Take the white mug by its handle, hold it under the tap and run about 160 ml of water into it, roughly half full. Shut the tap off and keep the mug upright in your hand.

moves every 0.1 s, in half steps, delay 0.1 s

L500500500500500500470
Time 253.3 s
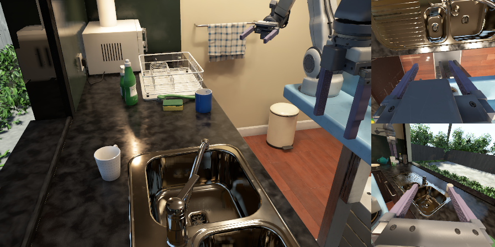C528 R558558520443515419418497558080e604496522 L563565370500600500483500598080e629489399

R494502497502500500500 L496502501500498500500
R485508491504500499500 L489506506500496502500
R465518481510500500500 L476514512499492504500
R444528472516498499500 L462522520497486506500
R422540461523498498500 L446532529496480509500
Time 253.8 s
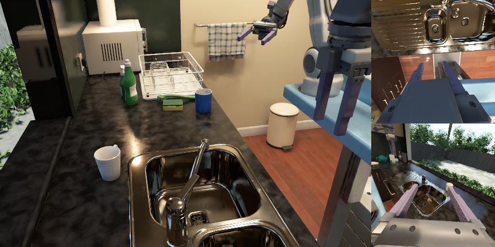C528 R554560519443518420418495557080e604495521 L560566371499600500480500598050e628489398

R405548454527498497500 L430542536496476511500
R395554449531500495500 L422548541496472513500
R392556446533500496500 L413552543496470513500
R390558446533500496500 L411552543495468515500
R390558448533500496500 L411552545495468515500
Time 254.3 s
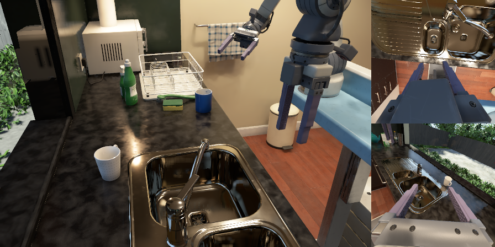C528 R534570508445535424417486554080e597494515 L545575378492600495462501592050e620489396

R390558448533500496500 L411552545495468515500
R390556448533500496500 L413552545495468515500
R390556448533498498500 L413554543495468515500
R389556450535498498500 L415556544495468515500
R389556450535498498500 L415558542495468515500
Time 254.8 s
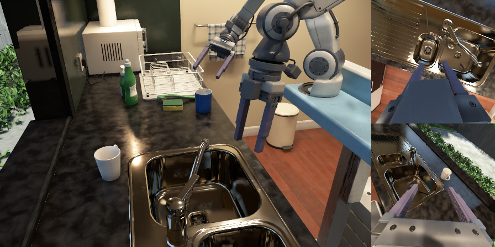C528 R509584496447555435416475547080e584495508 L525587388483598487440500580050e602493397

R389556450535500496500 L417562542495468515500
R387554449533500496500 L420564538495468515500
R387554449533500496500 L424566537495470515500
R387554449533500498500 L433564535495472515500
R389554450535500498500 L442556528496476513500
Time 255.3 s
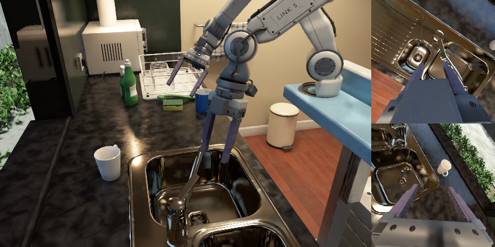C528 R489594486450569448414468540080e573499503 L510599395477595479425496566050e588499401

R389554450535500498500 L455544522496480509500
R389554450533498498500 L469532515497486508500
R389556450533498498500 L482520509
R389558452533498498500 L491510504500496502500
R391560452533500498500
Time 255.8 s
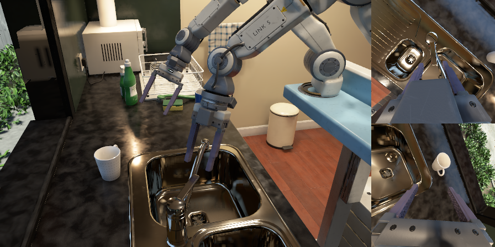C528 R464607475452582468413461529080e554512492 L502607399474593474418493557050e578506406

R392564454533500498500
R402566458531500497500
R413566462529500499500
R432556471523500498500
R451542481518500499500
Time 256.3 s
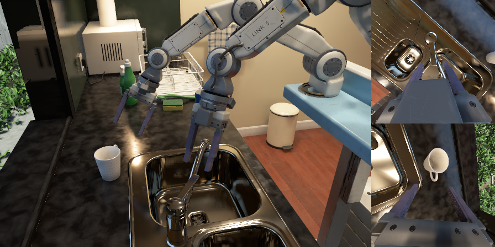C528 R445619466454587484412457520080e541528483 L502607399474593474418493557050e577506406

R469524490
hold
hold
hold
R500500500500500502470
